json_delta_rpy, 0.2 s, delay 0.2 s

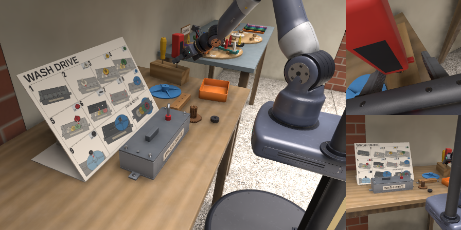R 584 -231 109, 77 -15 -62, -19 -98 0, 68. Base. Camera 154 855 493, 33 -79 -51, -91 -41 4

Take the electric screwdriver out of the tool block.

{"arm": {"position": {"x": 0.1, "y": 3.2, "z": 12.8}, "rotation": {"roll": 0.5, "pitch": 2.4, "yaw": 0.0}}}
